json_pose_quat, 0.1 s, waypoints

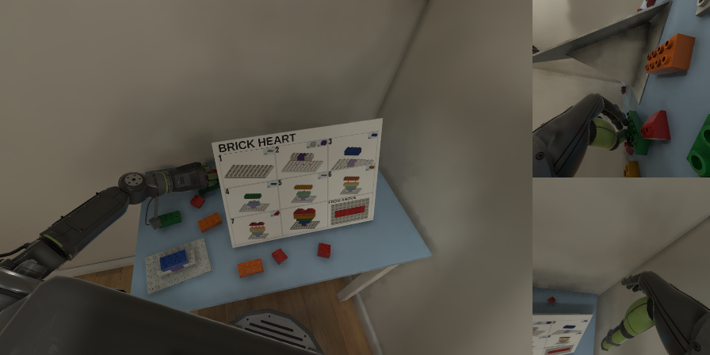R 585 -110 549, -1 0 -100, 100 0 -1, 96, tips 15 -12 123, 21 106 124, 4 106 125, -13 107 122, -28 104 102. L 483 308 37, 71 -10 -70, -19 93 -31, 3, tips 15 -39 124, 23 -57 126, 6 -56 125, -10 -40 66, -22 -39 60. Base. Camera 94 19 651, 58 15 -80, 25 -97 0
{"right": {"position": [0.585, -0.110, 0.549], "rotation": [0.001, -0.707, -0.707, 0.003], "gripper": 0.096, "thumb": [0.015, -0.012, 0.123], "index": [0.021, 0.106, 0.124], "middle": [0.004, 0.106, 0.125], "ring": [-0.013, 0.107, 0.122], "little": [-0.028, 0.104, 0.102]}, "left": {"position": [0.483, 0.308, 0.037], "rotation": [0.370, -0.148, 0.910, -0.113], "gripper": 0.003, "thumb": [0.015, -0.039, 0.124], "index": [0.023, -0.057, 0.126], "middle": [0.006, -0.056, 0.125], "ring": [-0.010, -0.040, 0.066], "little": [-0.022, -0.039, 0.060]}, "base": [0.000, 0.000, 0.000]}

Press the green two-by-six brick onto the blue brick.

{"right": {"position": [0.585, -0.109, 0.549], "rotation": [0.001, -0.707, -0.707, 0.002]}, "left": {"position": [0.451, 0.351, 0.037], "rotation": [0.368, -0.148, 0.911, -0.111], "gripper": 0.009, "thumb": [0.019, -0.033, 0.125], "index": [0.023, -0.056, 0.126], "little": [-0.021, -0.039, 0.060]}}
